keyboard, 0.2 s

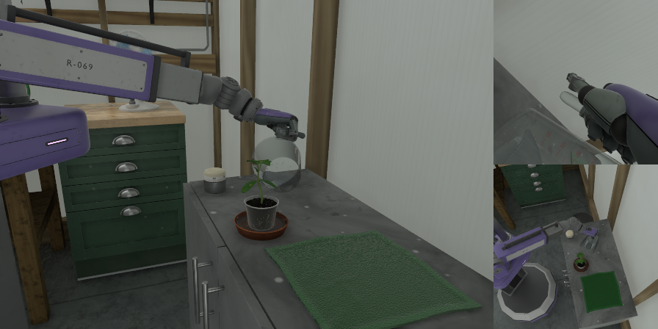R 119 253 917, 34 87 -35, 94 -32 13, 0, tips 64 96 80, 21 30 62, 5 27 57, -11 24 49, -27 33 63. Camera 1183, 0 30 95, 100 0 0

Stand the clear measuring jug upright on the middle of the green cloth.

> d29 r8 s2 k2 e2 j1
